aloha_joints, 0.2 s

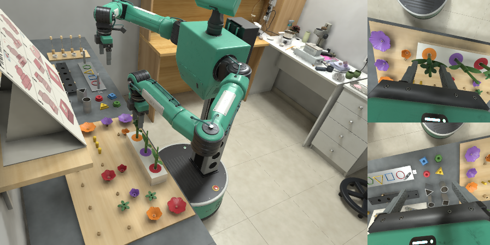R joints 95 57 -79 118 -80 102 -117, 496 -265 267, 0 0 -100, 2 100 0, 110. L joints 82 40 -81 119 86 -96 78, 483 139 154, -1 1 -100, 0 100 1, 53. Torso joints 612. Base. Camera 880 1002 922, -47 -63 -62, -86 50 15
[1.424, 0.704, -1.422, 2.078, 1.505, -1.681, 1.358, 0.48, 1.665, 0.993, -1.387, 2.051, -1.404, 1.774, -2.044, 1.00, 0.612, 0.000, 0.000, 0.000]

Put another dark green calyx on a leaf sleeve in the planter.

[1.463, 0.710, -1.388, 2.078, 1.559, -1.719, 1.354, 0.48, 1.665, 0.993, -1.387, 2.052, -1.404, 1.774, -2.044, 1.00, 0.612, 0.000, 0.000, 0.000]
